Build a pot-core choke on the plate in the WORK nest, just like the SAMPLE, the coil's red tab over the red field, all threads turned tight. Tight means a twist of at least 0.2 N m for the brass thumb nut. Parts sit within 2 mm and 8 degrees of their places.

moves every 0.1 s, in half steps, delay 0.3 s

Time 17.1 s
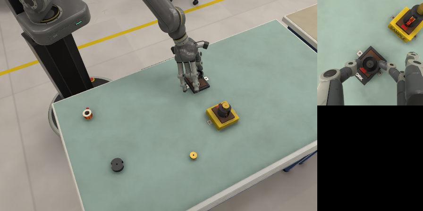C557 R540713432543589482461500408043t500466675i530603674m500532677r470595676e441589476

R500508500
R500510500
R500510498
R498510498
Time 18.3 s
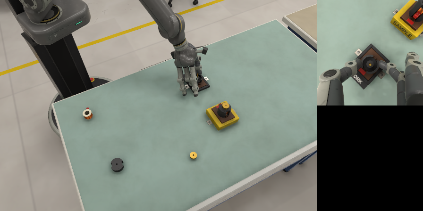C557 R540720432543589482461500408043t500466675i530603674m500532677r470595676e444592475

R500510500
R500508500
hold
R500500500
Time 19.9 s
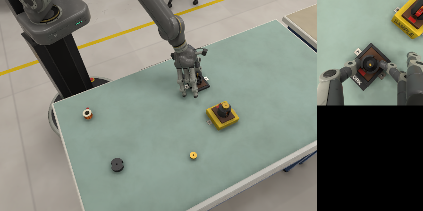C557 R540722432543588482461500408047t500464676i530602674m500534678r470595676e445593474

Rt500494500r500520489
Rt500497500i500509493r500519487
Rt500499500i500510492r500512491
Ri500509492m500502501r500509493
Rt500501501i500507494
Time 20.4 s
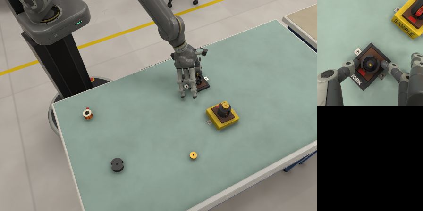C557 R540722432543589482461500408057t500458675i530613667m500539678r470610668e445593474

Rr500503498
R500498500t500501500i500502498
R500486498
R503462493r500501499
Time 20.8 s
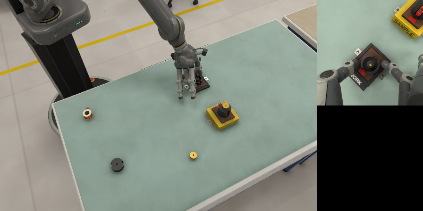C557 R540722432543589482461500408060t500457676i530623658m500540678r470624657e445593474

R499438486m500499500
R489418478500502500500
R468422468
R440444460500502500500
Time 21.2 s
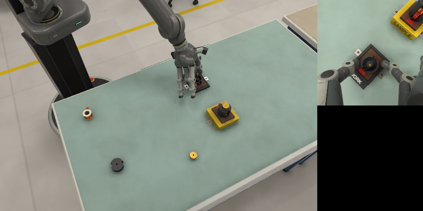C557 R540718432543589482461500408059t500458676i530624657m500541679r470623658e443591475

R417470451r500502498
R409488450500502500500
R407502451500504500500
R408508455502504502500
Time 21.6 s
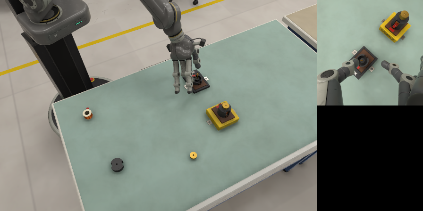C557 R533703425543588481460500408059t500458676i530624657m500540679r470623658e434581474

R406510455502504502500
R404512455500504500500
R403512460500504500500
R404512462
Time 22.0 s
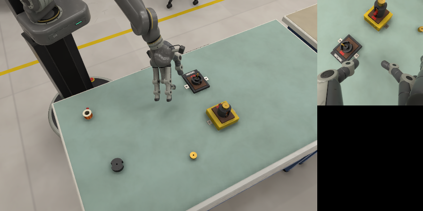C557 R513702414543588480458500409059t500458676i530624657m500540679r470623659e422574466

R404510464500504500500
R405510468
R408510473502504502500
R410512475502504502500
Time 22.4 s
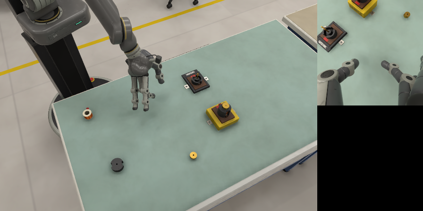C557 R492705405542588479456500410059t500458676i530624657m500540679r470623659e408570457

R413512476
R413510478500502500500
R414508480500504500500
R414510482
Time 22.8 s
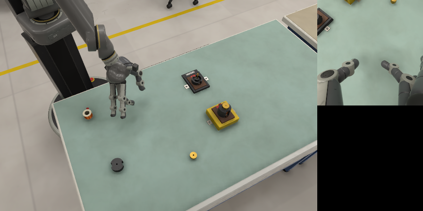C557 R471707399541588478453500412059t500458676i530624657m500540679r470623659e394567450

R414510482502502500500
R412510482502502500500
R409512485500504500500
R409514485
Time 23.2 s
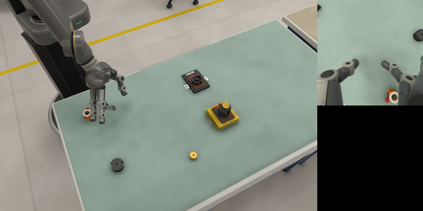C557 R452709394541588477451499413059t500458676i530624657m500540679r470623659e379567445

R417516487
R428516489
R447518493502502500500
R466518495
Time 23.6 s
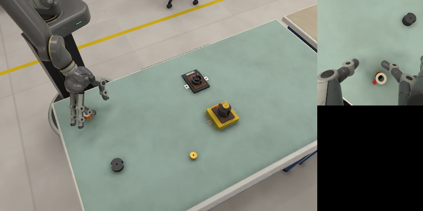C557 R432712391540588476449499414059t500458676i530624657m500540679r470623659e362568442

R483512498
hold
hold
hold
